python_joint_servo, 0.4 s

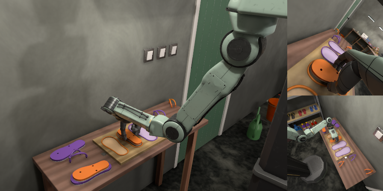R joints -5 20 74 -38 -104 96, 587 -84 846, -5 -1 -100, -15 -99 2, 49, tips 20 21 149, 30 90 150, 8 88 150, -14 51 67. Torso joints 739. Camera -122 769 1616, 54 -73 -43, -79 -62 5
arm.servo_j([-0.086, 0.353, 1.295, -0.658, -1.812, 1.679])
arm.gripper.move(0.049)
arm.move_thumb(0.020, 0.021, 0.149)
arm.move_index(0.030, 0.090, 0.150)
arm.move_middle(0.008, 0.088, 0.150)
arm.move_ring(-0.014, 0.051, 0.067)
torso.move(0.739)

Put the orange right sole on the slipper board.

arm.servo_j([-0.083, 0.353, 1.283, -0.650, -1.801, 1.686])
arm.gripper.move(0.035)
arm.move_thumb(0.020, 0.030, 0.148)
arm.move_index(0.030, 0.085, 0.149)
arm.move_middle(0.008, 0.084, 0.149)
arm.move_ring(-0.013, 0.051, 0.068)
